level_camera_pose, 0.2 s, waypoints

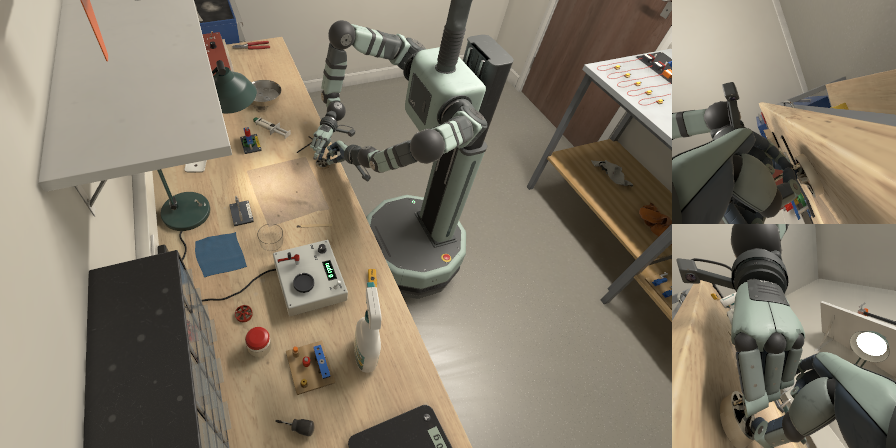R -44 1069 1141, -34 71 -62, -17 -69 -70, 39, tips 16 4 103, 13 76 106, 5 37 63, -8 34 56. L -14 1090 1154, -84 54 2, -2 0 -100, 0, tips 15 -32 91, 16 -44 92, 5 -37 55, -9 -35 48. Base. Camera 1115, 2 79 62, 100 -2 0
R489767535466571438483431430039t500500500i500500500m500500500r500500500 L496772539416554502498500400000t500500500i500500500m500500500r500500500 B500500500

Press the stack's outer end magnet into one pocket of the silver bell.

R489768535466571438483431430046t501493499i499500499m500500501 L496773539416554502498500400000t501496498i501504497
